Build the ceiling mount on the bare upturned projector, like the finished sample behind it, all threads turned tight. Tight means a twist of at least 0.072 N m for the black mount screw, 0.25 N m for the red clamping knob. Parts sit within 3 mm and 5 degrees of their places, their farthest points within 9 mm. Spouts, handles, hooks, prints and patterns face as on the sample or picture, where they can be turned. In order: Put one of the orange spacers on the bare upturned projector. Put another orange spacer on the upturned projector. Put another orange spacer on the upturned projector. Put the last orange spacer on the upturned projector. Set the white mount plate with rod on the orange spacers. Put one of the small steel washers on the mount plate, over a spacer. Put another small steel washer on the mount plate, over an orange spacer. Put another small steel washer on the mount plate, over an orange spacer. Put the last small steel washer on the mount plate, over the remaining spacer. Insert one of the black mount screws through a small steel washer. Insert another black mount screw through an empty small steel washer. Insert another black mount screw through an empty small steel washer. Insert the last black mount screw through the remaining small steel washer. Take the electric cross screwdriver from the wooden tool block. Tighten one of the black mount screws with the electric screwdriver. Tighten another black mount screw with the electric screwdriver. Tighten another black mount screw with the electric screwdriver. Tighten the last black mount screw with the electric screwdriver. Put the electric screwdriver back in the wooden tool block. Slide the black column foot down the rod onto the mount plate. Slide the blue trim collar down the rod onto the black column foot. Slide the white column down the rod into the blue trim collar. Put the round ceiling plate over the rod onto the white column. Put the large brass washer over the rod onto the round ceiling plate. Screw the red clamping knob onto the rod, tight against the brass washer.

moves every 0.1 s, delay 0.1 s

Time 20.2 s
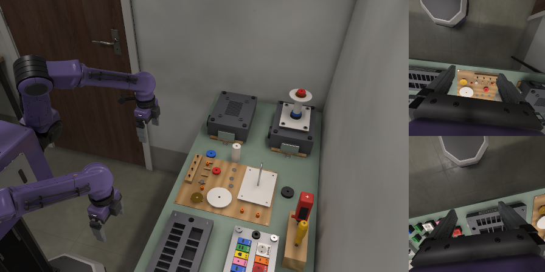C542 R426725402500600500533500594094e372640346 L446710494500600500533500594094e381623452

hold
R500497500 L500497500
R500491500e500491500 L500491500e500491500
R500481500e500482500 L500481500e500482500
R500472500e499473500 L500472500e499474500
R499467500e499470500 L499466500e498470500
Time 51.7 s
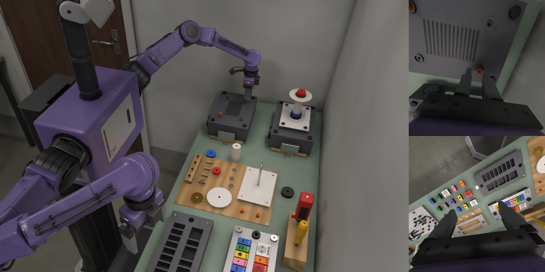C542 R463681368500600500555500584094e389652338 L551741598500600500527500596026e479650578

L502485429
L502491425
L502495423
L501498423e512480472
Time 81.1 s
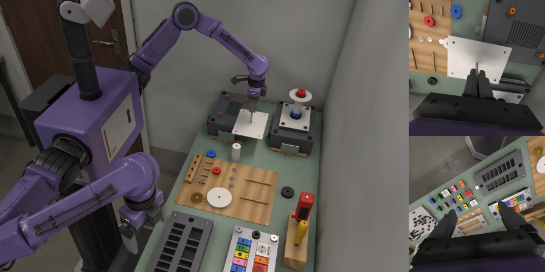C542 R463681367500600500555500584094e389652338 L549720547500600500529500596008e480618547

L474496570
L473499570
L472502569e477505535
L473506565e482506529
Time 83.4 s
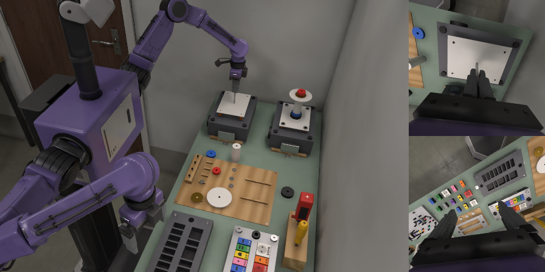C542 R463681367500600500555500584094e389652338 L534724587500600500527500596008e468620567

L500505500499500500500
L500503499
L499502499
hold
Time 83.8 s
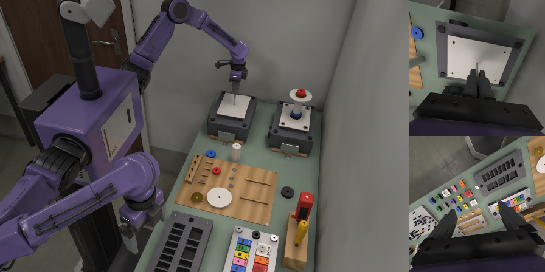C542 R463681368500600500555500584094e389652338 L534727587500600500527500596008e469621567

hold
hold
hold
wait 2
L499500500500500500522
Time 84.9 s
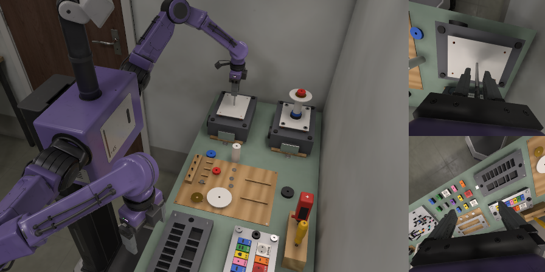C542 R463681367500600500555500584094e389652338 L534727587500600500527500596030e470621567

L500465500500504500500e492483486
L501447498500506500500e491475475
L503434495500509500500e492471464
L507427490500511500500e494471457
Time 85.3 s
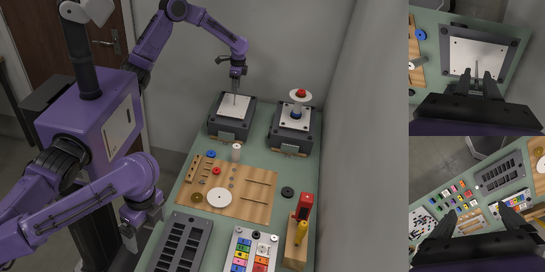C542 R463681368500600500555500584094e389652338 L534719587500600500530500595030e467618564

L513438478500513500500e501477454
L519461462500515500500e508486458
L520488446500515500503e511492464
L515509434499516501500e509495469
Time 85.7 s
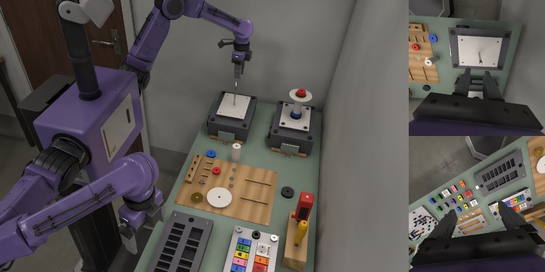C542 R463681367500600500555500584094e389652338 L537700582500600500542499591030e467610551

L506520429500516501500
L498525426499516500500
L493527426500516500500
L490527425499517500500
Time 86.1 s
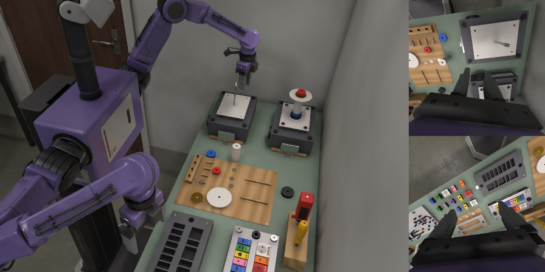C542 R463681367500600500555500584094e389652338 L540703561500600500557500582033e469608542

L488528426500517500500
L488530427499517500500
L488535430500517500500
L488539433499517500500
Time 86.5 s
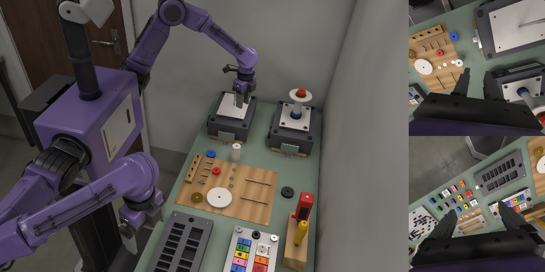C542 R463681367500600500555500584094e389652338 L537712539500600500570500571033e470607533

L488546437499516500500
L489552442499516500500
L490560450499515500500
L492565457499515500500
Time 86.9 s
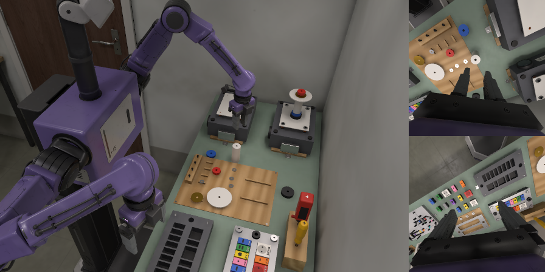C542 R463681367500600500555500584094e389652338 L533725519500600500581500558033e475610525

L494570466500514500500
L496573475500513500500
L497569483500511499500
L498560491499509499500
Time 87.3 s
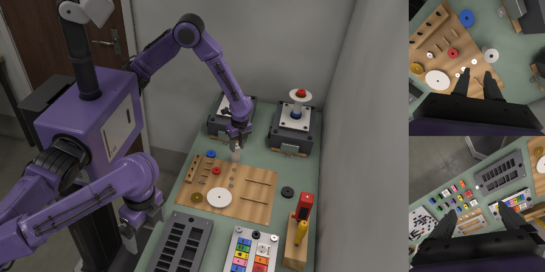C542 R463681367500600500555500584094e389652338 L531745507499600501589500545033e486621518

L499543496499507499500
L500526499
hold
hold
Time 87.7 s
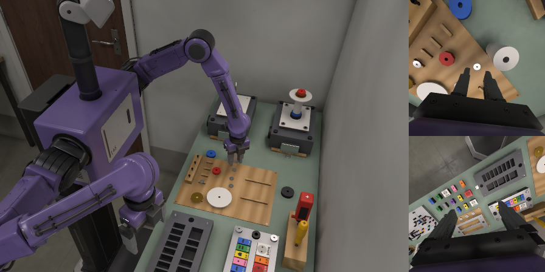C542 R463681367500600500555500584094e389652338 L531761505500600500593500537033e493632516

hold
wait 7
L501500501
hold
hold
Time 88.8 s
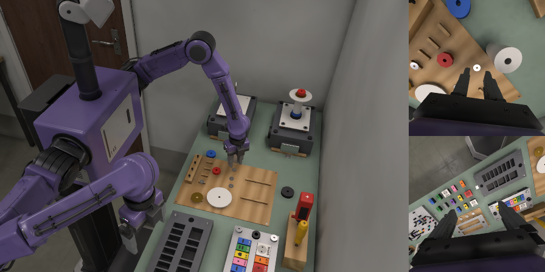C542 R463681367500600500555500584094e389652338 L531762505500600500593500537033e494632516

hold
hold
L500508500
L500516500
L500523500
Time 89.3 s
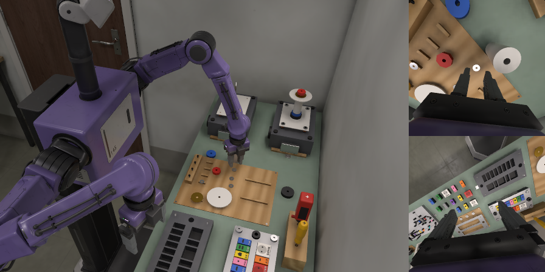C542 R463681367500600500555500584094e389652338 L531762505500600500593500537033e494633516

L500524500
L500521500
L499516500
L500510500
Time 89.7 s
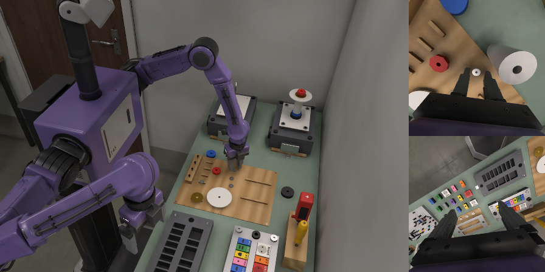C542 R463681367500600500555500584094e389652338 L531769505500600500593500537033e497638515

hold
hold
hold
L500500501500500500467
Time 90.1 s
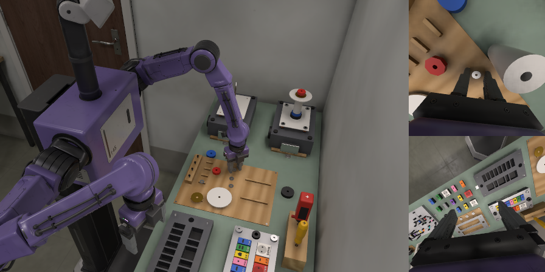C542 R463681367500600500555500584094e389652338 L531772505500600500593500537033e498640515

hold
hold
hold
hold
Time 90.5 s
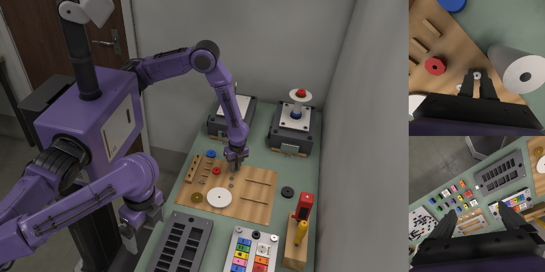C542 R463681367500600500555500584094e389652338 L531772505500600500593500537018e498640515

hold
L499487500500498500500
L499472500500496500500
L497452502500493500500
L494438504500491500500
L485431509500488500500
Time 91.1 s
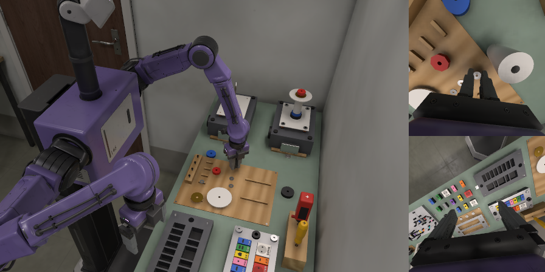C542 R463681367500600500555500584094e389652338 L531765505500600500592500540018e495635515

L478433517500486500500e457444509
L473444532500485501500
L472458548500484501500
L476473562500483501500
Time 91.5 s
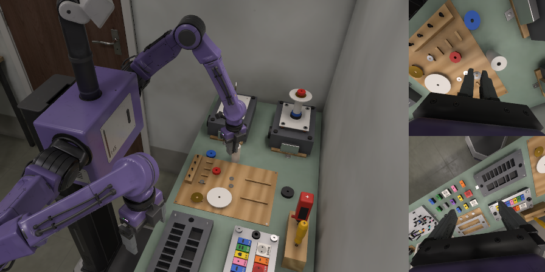C542 R463681367500600500555500584094e389652338 L526745509501600500586499551018e483618518

L481484571500483501500
L486491576500483501500
L489495578500483501500
L491497578501484500500
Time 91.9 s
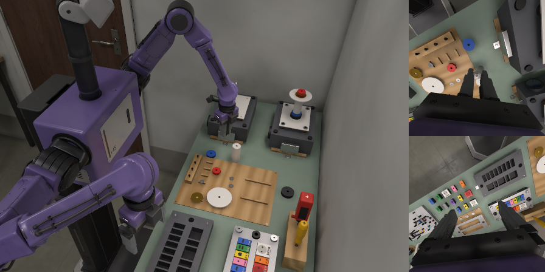C542 R463681367500600500555500584094e389652338 L520738529500600499576500565018e476611530

L493498578501484500500
L494499579501485500500
L496500577501486500500
L496501567501489501500
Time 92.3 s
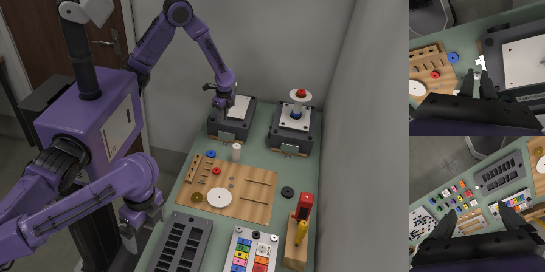C542 R463681367500600500555500584094e389652338 L518737552500600499564500577018e474611542

L497501554501492500500
L498501534
L499500518
L499500507
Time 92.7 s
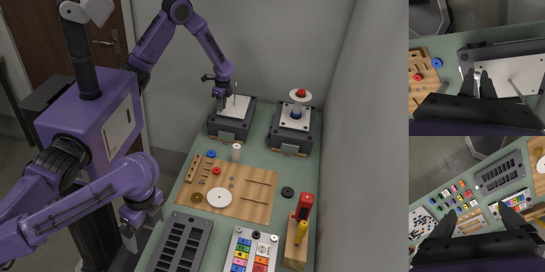C542 R463681368500600500555500584094e389652338 L517737570500600500555500583018e472614551

hold
hold
hold
hold
hold
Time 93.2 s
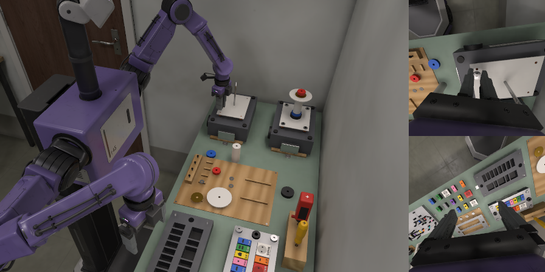C542 R463681367500600500555500584094e389652338 L517737572500600500555500584018e472614552

hold
L500507500
L499514501
L499518501
L499517501
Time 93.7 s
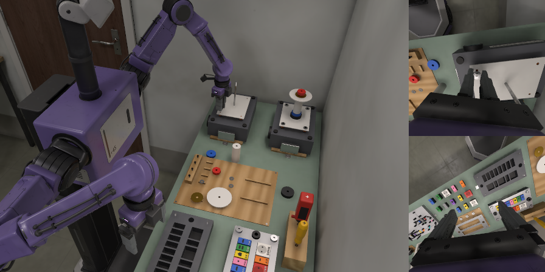C542 R463681367500600500555500584094e389652338 L517740572500600500555500584018e473615553

L500513500
L500509500
L500506500
hold
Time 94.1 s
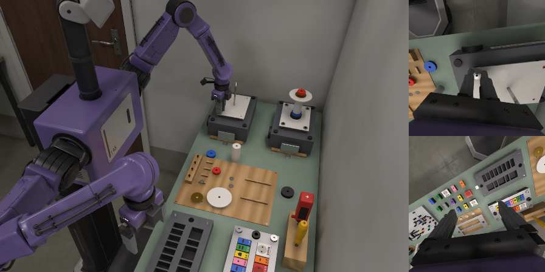C542 R463681367500600500555500584094e389652338 L517744572500600500555500584018e476617554

hold
L500500500
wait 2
L500500500500499500511
L500500500
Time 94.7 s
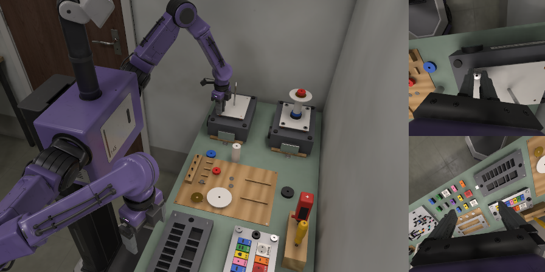C542 R463681367500600500555500584094e389652338 L517744572500600500555500584018e476618554

hold
hold
L499495497
L499488491
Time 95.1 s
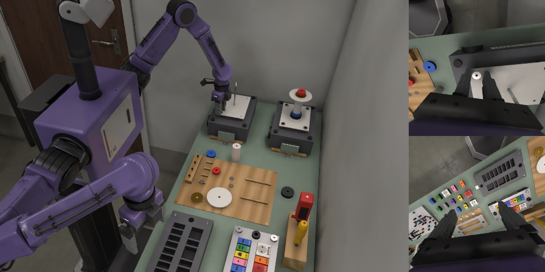C542 R463681367500600500555500584094e389652338 L517744572500600500554500584029e476618554

L497484477500498500500
L495485457500496500500
L494490441500495500500
L494495430500494501500
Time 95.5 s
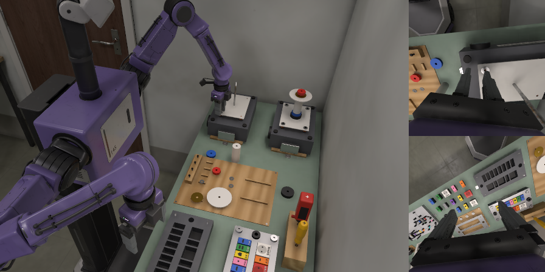C542 R463681368500600500555500584094e389652338 L516740565501600500552500585029e474614550

L494500426500493501500
L497504425499492501500
L500508425499492500497
L505512426499492500500
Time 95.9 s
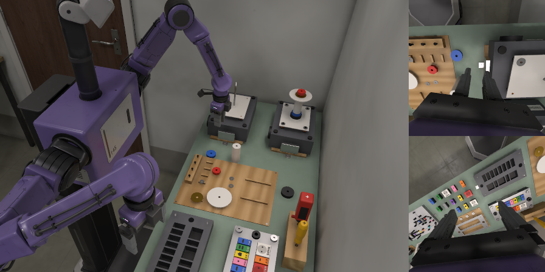C542 R463681367500600500555500584094e389652338 L514740543500600501546499589029e475611535

L509516427499492500500
L514521428499492500500
L519525430499492500500e518524449
L522528431499492500500e518530450
